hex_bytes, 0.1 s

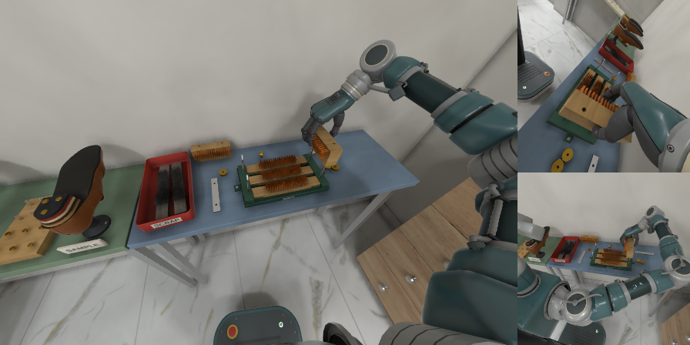R 188 330 430, 0 100 0, -97 0 -23, 52, tips 14 13 124, 24 80 125, 6 80 125, -10 42 56, -22 42 51. Base. Camera 1298, 0 75 66, 100 0 0

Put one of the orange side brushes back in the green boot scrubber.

8078068147FF80080F9D3800800800800800800800800800800800800800800800800800800
